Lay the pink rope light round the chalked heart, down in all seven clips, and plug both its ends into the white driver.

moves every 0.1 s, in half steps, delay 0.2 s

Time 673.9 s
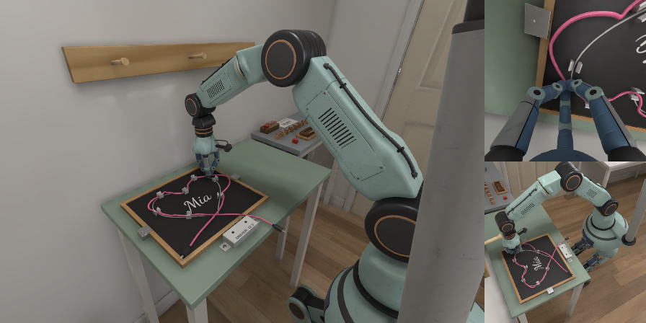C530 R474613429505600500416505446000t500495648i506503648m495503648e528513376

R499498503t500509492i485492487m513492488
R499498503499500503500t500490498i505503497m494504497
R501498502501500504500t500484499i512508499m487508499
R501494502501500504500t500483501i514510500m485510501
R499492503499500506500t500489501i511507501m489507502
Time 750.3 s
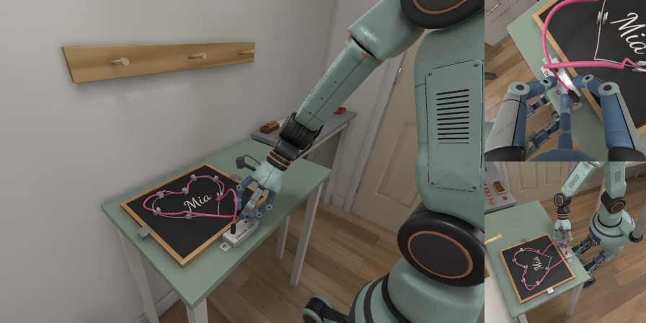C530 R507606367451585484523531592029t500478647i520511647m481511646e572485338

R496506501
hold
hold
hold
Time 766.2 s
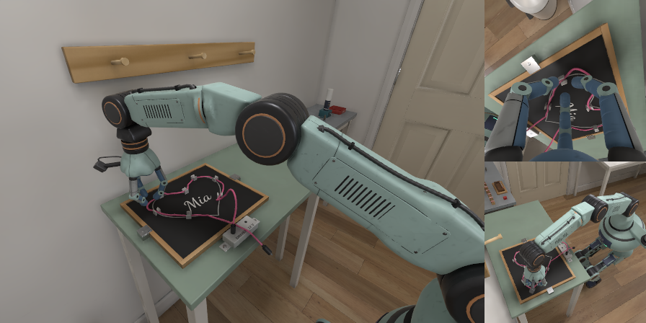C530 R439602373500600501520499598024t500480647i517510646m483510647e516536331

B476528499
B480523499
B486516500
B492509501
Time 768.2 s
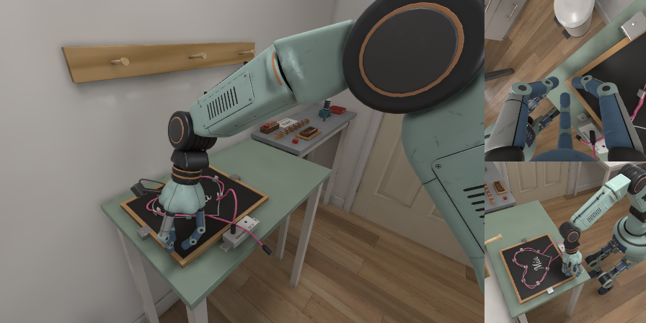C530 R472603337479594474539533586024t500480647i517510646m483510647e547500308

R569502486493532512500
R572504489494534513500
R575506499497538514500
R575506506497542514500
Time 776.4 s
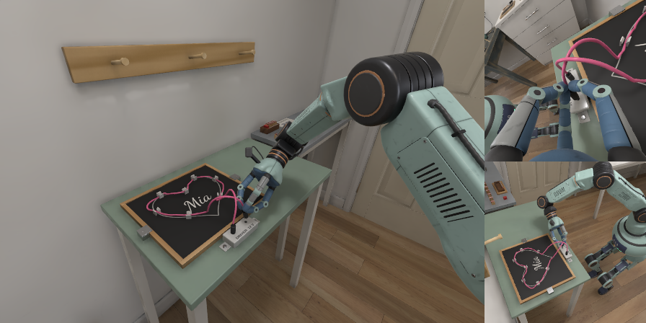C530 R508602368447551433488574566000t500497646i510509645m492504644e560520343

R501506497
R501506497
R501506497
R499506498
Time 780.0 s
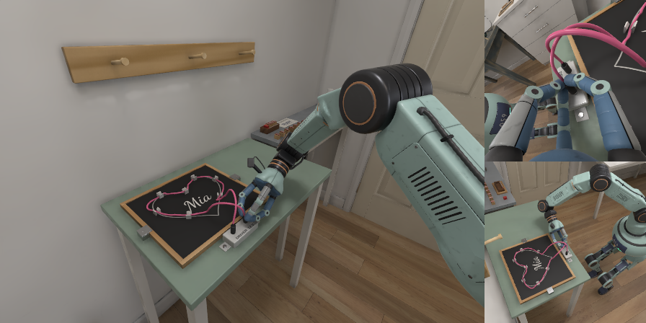C530 R509608368447551432488575565004t500493648i515500645m493500643e560524345

Rt500522487i475495487m517494489
Rt500523486i474494486m518494488
R498506504502500499500t500524485i473494485m519493487
R500508507i473493484m520493486
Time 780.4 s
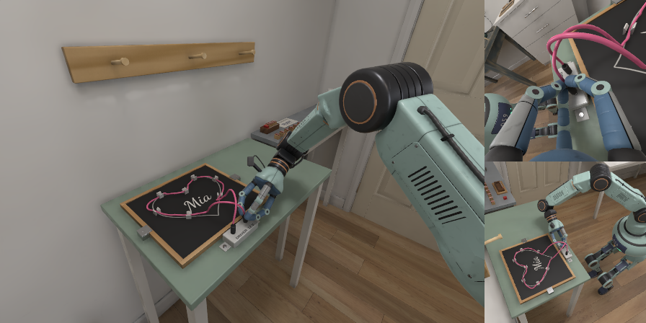C530 R509608368447550432488575565003t500493648i515500645m493500643e560524345

R500508512t500525484i472492483m521492485
R502508513t500526483i471492482m521492484
R502510513i470492481m522492484
R501510509t500527482i469491480m523492483
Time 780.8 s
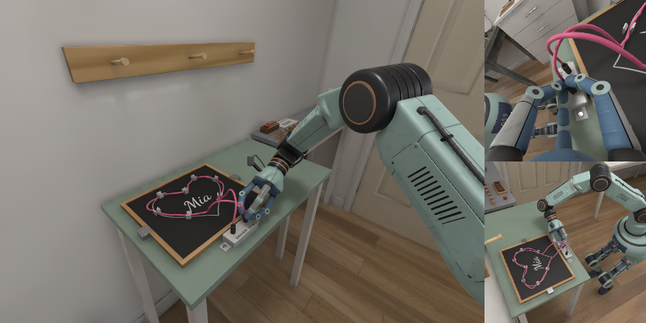C530 R510608369447550432488575565004t500493648i515500645m493499643e560525346

Rt500528481i468491479m524491482
Rt500529480i468490478m525491481
Ri467490477m525490480
Rt500530479i466489476m526490479
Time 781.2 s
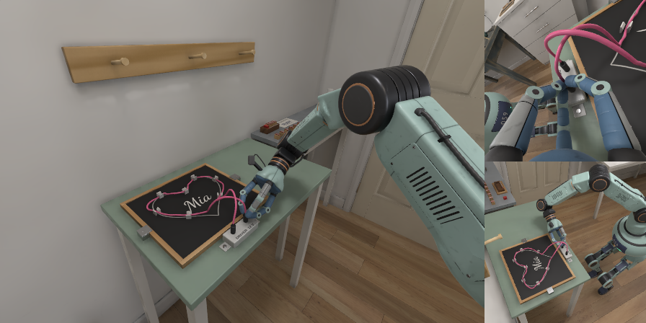C530 R510608370447550432488575565003t500493648i515500645m493499643e560525346

R498510504t500531478i465489475m527490478
R498512504i465488474m527489477
R498516504t500532477i464488473m528489476
R497516502t500532476i463487471m529489475
R497514502t500533475m529488474
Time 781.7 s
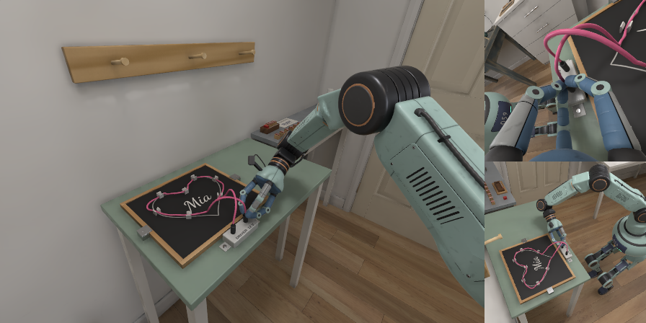C530 R510609370447550432488575565003t500493648i515500645m493499643e560526347

R497518502t500534474i462487469m530488473
R497520502i461487468m530488472
R494522502t500535473i461487468m531488472
R497502502500500500500
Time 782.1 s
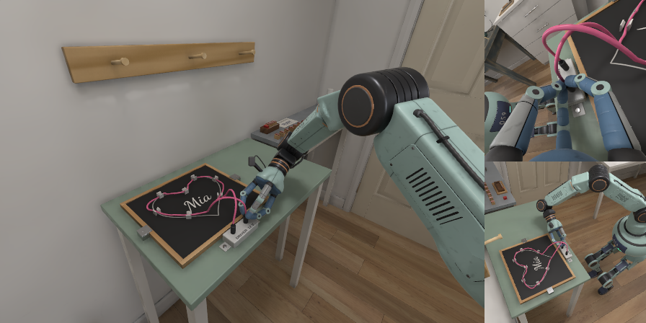C530 R510609370447550432487575565003t500493648i515499645m493498642e560526347

R496500501502500499500
hold
Rt500531477i465488473m528489476
Rt500527481i469490478m524491481
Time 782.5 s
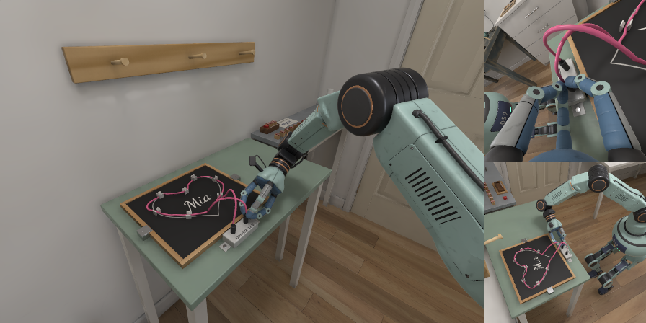C530 R510609370447550432487575565002t500494647i514500645m493499643e561526347

Rt500524484i473492483m520493485
R494504502502500499500t500520488i477495488m516495490
R494502502503500498500t500516491i482497492m511498494
R494498502t500512494i487500496m506501498
Rt500508496i491503498m502503500
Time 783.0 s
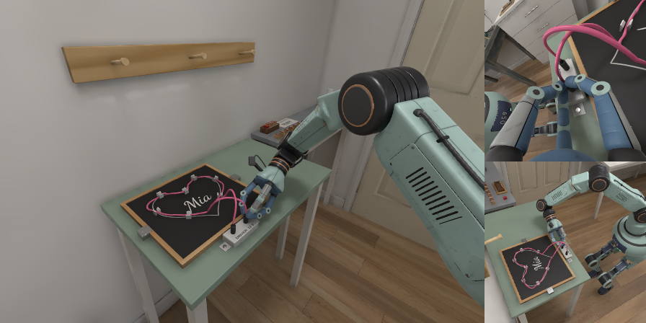C530 R510609370447551432488575565002t500494648i514500645m493500643e560526346

R496498501t500509496i490501497m503502500
R496500501t500509495m504501499
Rt500508496i491500497m503501500
R500500500500500500500
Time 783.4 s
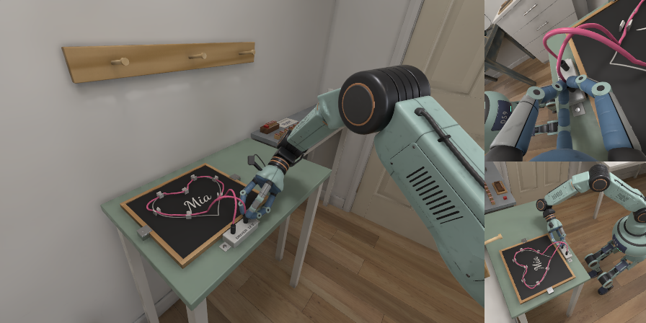C530 R510608370448551432488574566003t500495648i515504646m492503644e560525346

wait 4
R500500500
hold
hold
hold
R498502501t500506497i492499497
R496502501t500498498i496502498m498503500
R494502502500502500500t500488499i502505500m492506502
R494502502t500483499i505507500m489508502
Rt500483500i507507501m490507502
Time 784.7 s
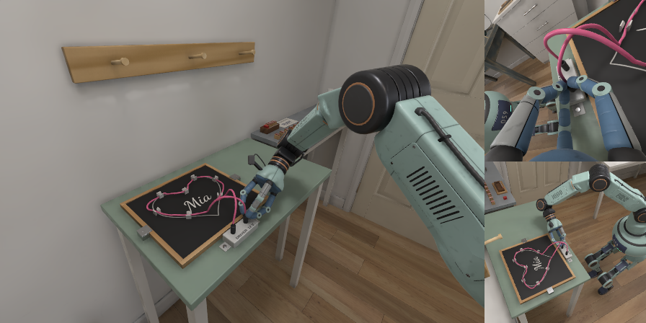C530 R510608370448551432488574566005t500494647i514504646m491504644e560525346

Ri505504501m494504501
Rt500497500
Rt500501500
hold
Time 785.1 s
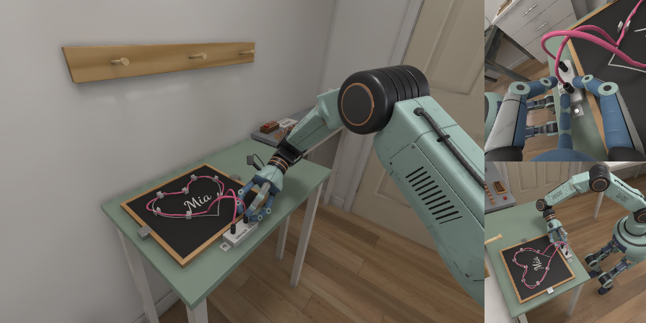C530 R509608370447551433488574566030t500476646i520511647m481511646e560525346

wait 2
R500498500
R501496502
R507488507
R514480517
R521470529
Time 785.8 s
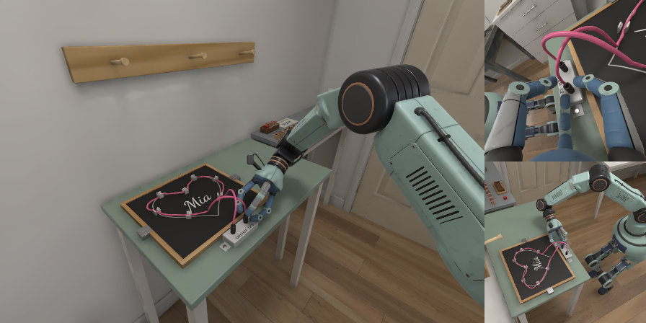C530 R510607371447551433488574566030t500477646i520512647m480511646e561525346

R530460538
R533450543
R530452538
R516472521
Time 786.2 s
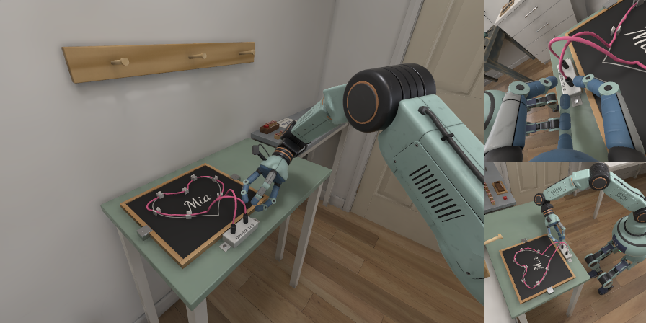C530 R515600377447552433489574566030t500477646i520512647m480511646e565524347

hold
hold
hold
hold
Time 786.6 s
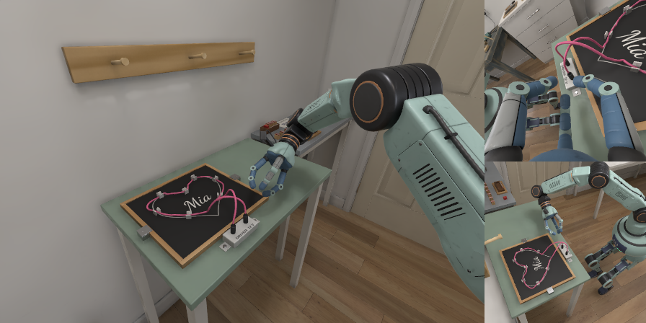C530 R518595381447552433489574566030t500477646i520512647m480511646e566524348

R470504527526500485500t500502499i496498498m503498499
R440506554551502469500t500512495i484491492m515491493
R424504566561506465500t500505498i492496497m507496497
R422506567561508470500t500514494i482490490m518490490
R415508560560508475500t500498502i501501502m499500502
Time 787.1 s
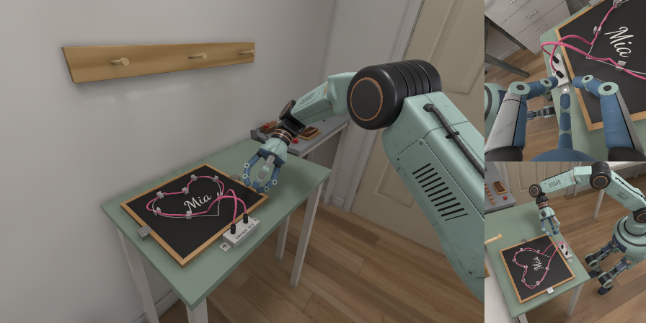C530 R510596389455572448499558581014t500484644i512507643m487507643e560521343

R407510548557508482500t500507498i492495496m509495496
R401512536552506488500t500491505i511507506m490507506
R397516524548504493500
R396520516544500498500
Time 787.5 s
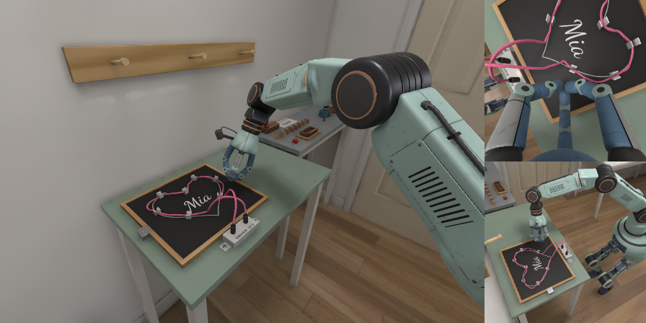C530 R492598401467593485511519598001t500489643i506503641m493503642e550520336

R396520508540498500500m495503502
R398524504537498505500
R404526503532498508500
R428532499520496506500
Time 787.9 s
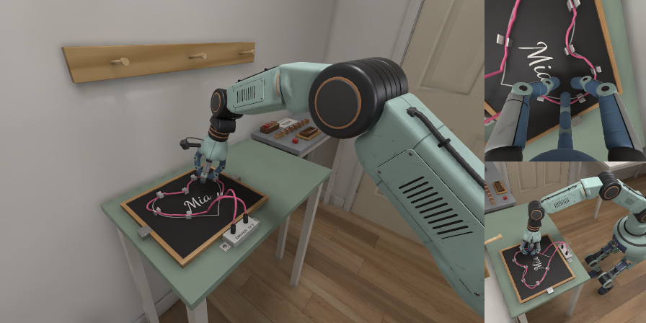C530 R467603405468593516511487599023t500480647i517510646m483510647e540523331

R452534496508496502500
R476524496
hold
hold
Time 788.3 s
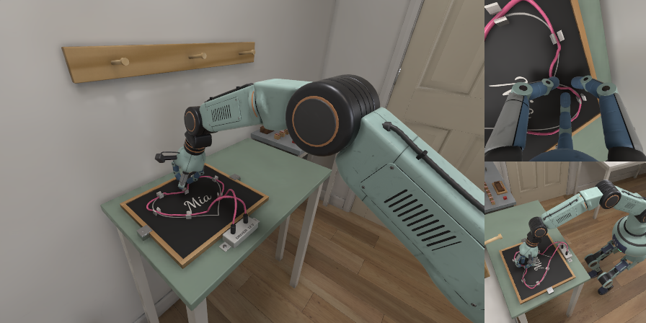C530 R455609405466591523509478597023t500480647i517510646m483510647e534529331

hold
hold
R502502499498498501500
R503506498499496503500
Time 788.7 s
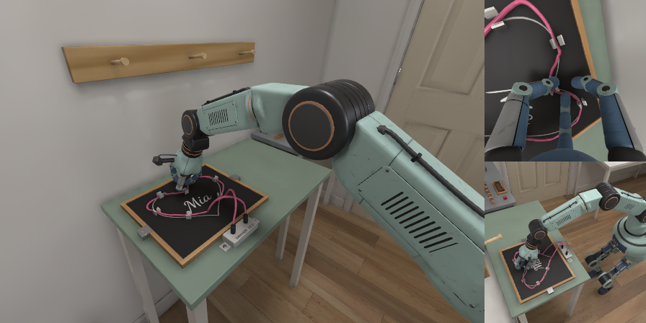C530 R455609405465591524509478597023t500480647i517510646m483510647e534529331

R502508499
R500510500
R500510500
R500510500
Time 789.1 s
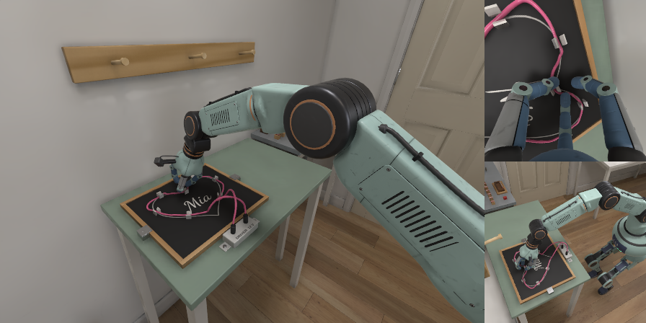C530 R456610405464590523508479597023t500480647i517510646m483510647e535529331

R500508500500502500500
R500508500
R498510501t500499500
R499512503
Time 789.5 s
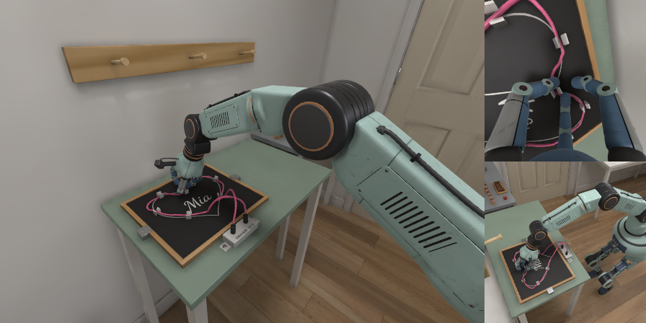C530 R456612405464590523509479597023t500481646i517510646m483510647e534529331

R498502501
Rt500498501m499500500
hold
R500502500m499500500
hold
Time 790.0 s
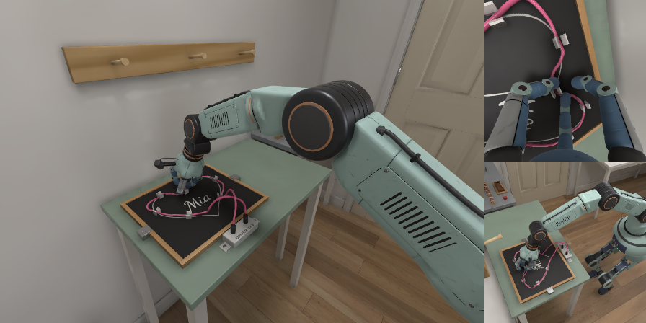C530 R456612405464590523509479597023t500481646i517510646m483510646e534529331

Rt500498501
R500500500
R500490500
R501474502t500498501
R509450499
R523432495t500501500
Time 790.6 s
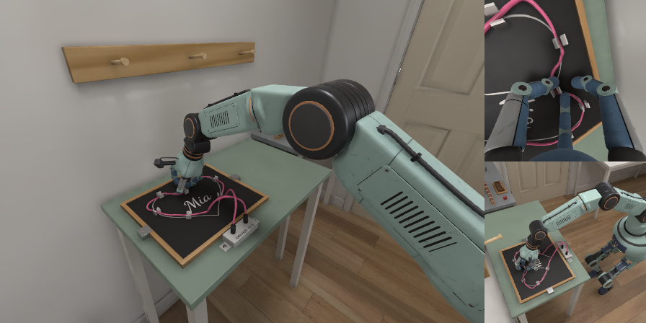C530 R456609405464590523509479597024t500479647i517510646m482510646e535528331

R539426491
R548438490
R535460491
R514486496
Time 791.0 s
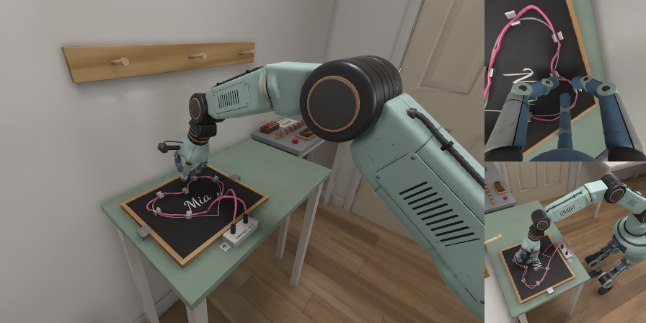C530 R463595403464590523509478597024t500480647i517510646m482510646e541517326

hold
hold
R512484478501500502500
R523468454503500505500
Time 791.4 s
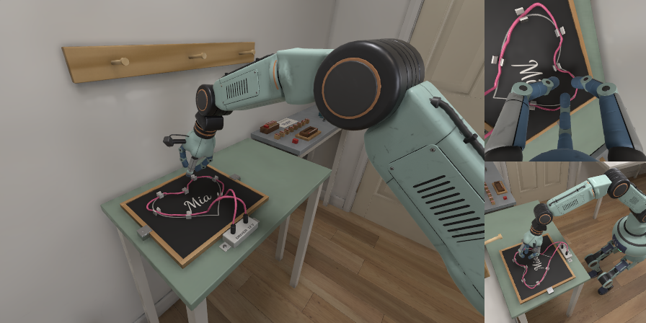C530 R465593403464590523508478597024t500480647i517510646m482510646e542515326

R529460443504500507500
R531460442504500507500
R530458440507500507500
R531456437508500509500
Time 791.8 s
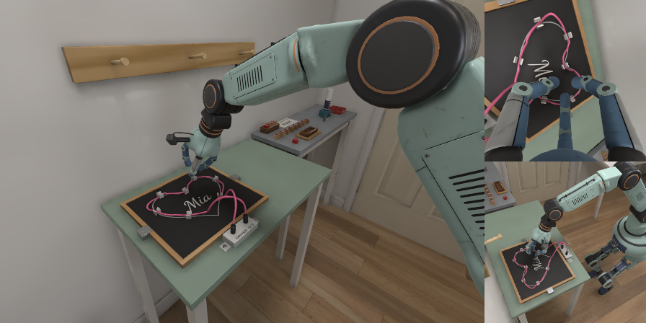C530 R471585392460588526510476597024t500480647i517510646m482510646e550502315

R533456433508500509500
R533458438508500509500
R519474464504500507500
R504492488
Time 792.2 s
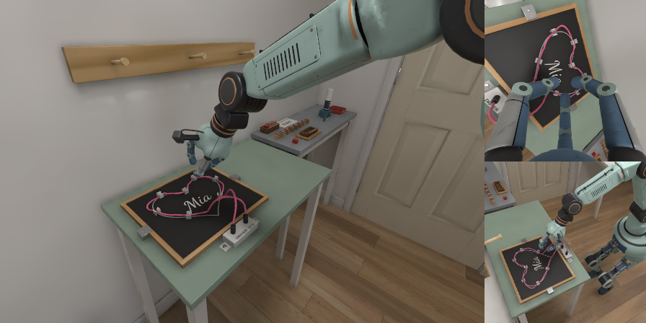C530 R478576378454582532512470595024t500480647i517510646m482510646e562491302

hold
R498500501
hold
hold
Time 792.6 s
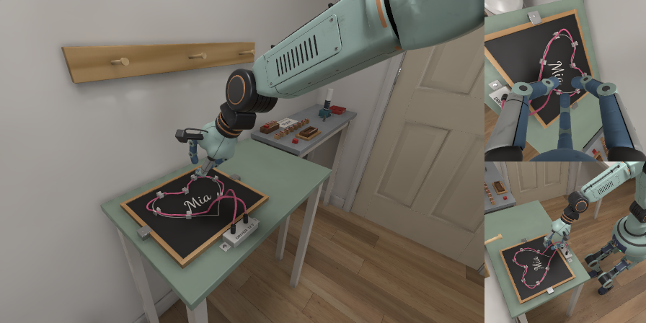C530 R478575376453582532512470595024t500480647i517510646m482510646e563490300

hold
hold
hold
hold
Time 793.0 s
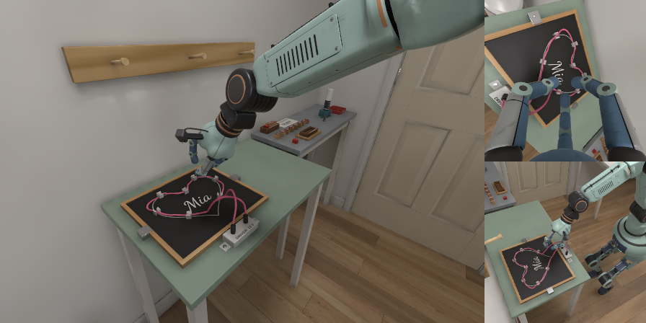C530 R478575376453582532512470595024t500480647i517510646m482510646e563490300

hold
hold
hold
hold
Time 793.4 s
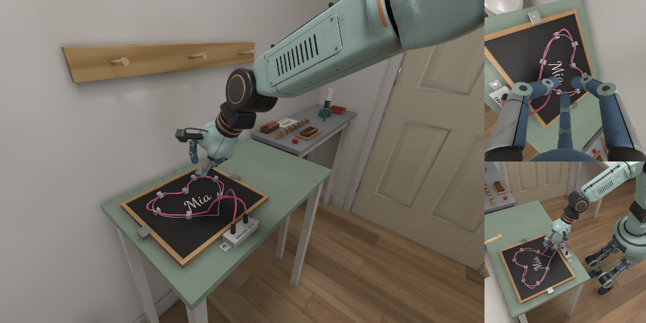C530 R478575376453582532512470595024t500480647i517510646m482510646e563490300

done
